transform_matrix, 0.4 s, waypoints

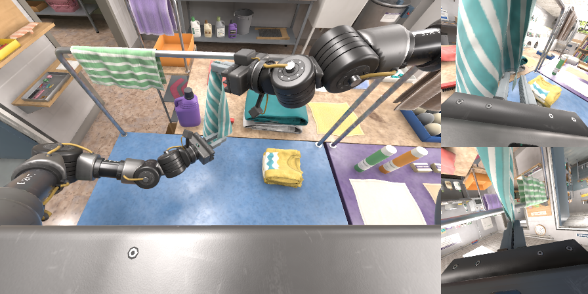R 525 8 1367, 67 70 -26, -72 69 0, 2. L 491 -2 1102, 62 -77 -14, -78 -62 0, 20. Base. Head 0 58. Camera 119 0 1624, 53 0 -85, 0 -100 0
right matrix: -0.178 -0.724 0.666 0.525 -0.189 0.689 0.699 0.008 -0.966 -0.001 -0.260 1.367; gripper: 0.002
left matrix: 0.086 -0.782 0.617 0.491 -0.112 -0.623 -0.774 -0.002 0.990 -0.002 -0.141 1.102; gripper: 0.020
base: 0.000 0.000 0.000
head: -0.001 1.013

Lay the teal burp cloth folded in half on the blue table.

right matrix: -0.178 -0.725 0.666 0.525 -0.189 0.689 0.700 0.008 -0.966 -0.001 -0.259 1.368; gripper: 0.003
left matrix: 0.086 -0.782 0.617 0.491 -0.112 -0.623 -0.774 -0.002 0.990 -0.002 -0.141 1.101; gripper: 0.013
head: 0.000 1.013
